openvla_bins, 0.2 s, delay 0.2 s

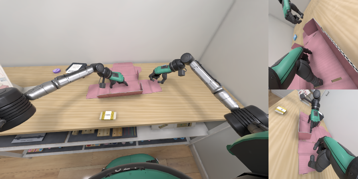R 145 -50 605, -13 66 74, -93 -33 13, 10, tips 17 29 106, 18 65 108, 6 43 74, -10 41 66, -22 39 59. L -110 -26 662, -7 48 87, -97 15 -16, 71, tips 16 11 122, 15 -106 124, 6 -44 74, -10 -40 66, -21 -39 60. Base. Head -8 43. Camera 488, 1 -67 -74

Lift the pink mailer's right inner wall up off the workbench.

141 130 139 129 107 110 27 128 128 128 128 128 128 128 128 128 128 128 128 128 128 128 128 128 128 128 128 128 149 128 128 128 128 128 128 128 128 128 128 128 128 128 128 128 128 128 128 128 128
